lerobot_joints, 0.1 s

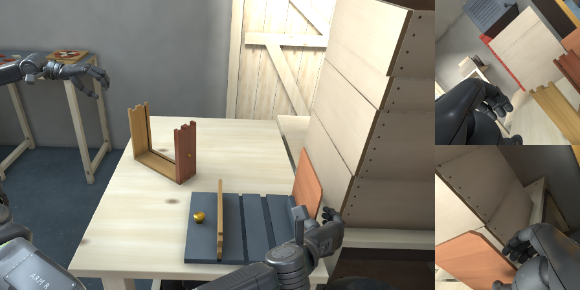R joints 81 76 -69 61 143 -28 19, 641 -574 131, 66 70 -28, 73 -69 0, 40, tips 15 20 124, 21 75 126, 4 75 126, -12 77 122, -28 80 109. L joints 111 80 -80 123 99 -28 3, 490 205 222, 51 -43 -75, -54 52 -66, 36, tips 15 -22 124, 21 -72 125, 4 -72 125, -13 -73 122, -28 -75 109. Torso joints 190. Base. Camera 96 -798 642, 59 61 -53, 73 -68 4
{"right_j1.pos": 81.5, "right_j2.pos": 76.2, "right_j3.pos": -69.1, "right_j4.pos": 60.7, "right_j5.pos": 143.4, "right_j6.pos": -28.4, "right_j7.pos": 18.7, "right_grip.pos": 41, "right_thumb_x.pos": 15.3, "right_thumb_y.pos": 20.4, "right_thumb_z.pos": 124.4, "right_index_x.pos": 21.2, "right_index_y.pos": 75.3, "right_index_z.pos": 125.6, "right_middle_x.pos": 4.1, "right_middle_y.pos": 74.6, "right_middle_z.pos": 125.6, "right_ring_x.pos": -12.5, "right_ring_y.pos": 77.4, "right_ring_z.pos": 121.8, "right_little_x.pos": -27.6, "right_little_y.pos": 80.0, "right_little_z.pos": 109.4, "left_j1.pos": 110.9, "left_j2.pos": 80.4, "left_j3.pos": -80.3, "left_j4.pos": 122.7, "left_j5.pos": 98.7, "left_j6.pos": -28.4, "left_j7.pos": 3.3, "left_grip.pos": 37, "left_thumb_x.pos": 15.3, "left_thumb_y.pos": -21.5, "left_thumb_z.pos": 124.5, "left_index_x.pos": 20.8, "left_index_y.pos": -72.3, "left_index_z.pos": 125.4, "left_middle_x.pos": 4.1, "left_middle_y.pos": -71.8, "left_middle_z.pos": 125.2, "left_ring_x.pos": -12.7, "left_ring_y.pos": -72.8, "left_ring_z.pos": 121.6, "left_little_x.pos": -27.8, "left_little_y.pos": -75.0, "left_little_z.pos": 109.2, "t1.pos": 190.3, "forward.pos": 0.0, "left.pos": 0.0, "turn_left.pos": 0.0}

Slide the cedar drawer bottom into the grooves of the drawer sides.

{"right_j1.pos": 81.5, "right_j2.pos": 76.2, "right_j3.pos": -69.1, "right_j4.pos": 60.7, "right_j5.pos": 143.4, "right_j6.pos": -28.4, "right_j7.pos": 18.7, "right_grip.pos": 3, "right_thumb_x.pos": 16.3, "right_thumb_y.pos": 46.4, "right_thumb_z.pos": 120.4, "right_index_x.pos": 22.2, "right_index_y.pos": 60.3, "right_index_z.pos": 122.6, "right_middle_x.pos": 4.1, "right_middle_y.pos": 60.6, "right_middle_z.pos": 120.6, "right_ring_x.pos": -12.4, "right_ring_y.pos": 80.7, "right_ring_z.pos": 121.8, "right_little_x.pos": -27.6, "right_little_y.pos": 83.1, "right_little_z.pos": 109.3, "left_j1.pos": 110.9, "left_j2.pos": 80.4, "left_j3.pos": -80.3, "left_j4.pos": 122.7, "left_j5.pos": 98.7, "left_j6.pos": -28.4, "left_j7.pos": 3.3, "left_grip.pos": 37, "left_thumb_x.pos": 15.2, "left_thumb_y.pos": -22.2, "left_thumb_z.pos": 124.5, "left_index_x.pos": 20.8, "left_index_y.pos": -72.2, "left_index_z.pos": 125.4, "left_middle_x.pos": 3.9, "left_middle_y.pos": -71.3, "left_middle_z.pos": 125.1, "left_ring_x.pos": -12.7, "left_ring_y.pos": -72.7, "left_ring_z.pos": 121.6, "left_little_x.pos": -27.8, "left_little_y.pos": -75.4, "left_little_z.pos": 109.3, "t1.pos": 190.3, "forward.pos": 0.0, "left.pos": -0.2, "turn_left.pos": 0.0}
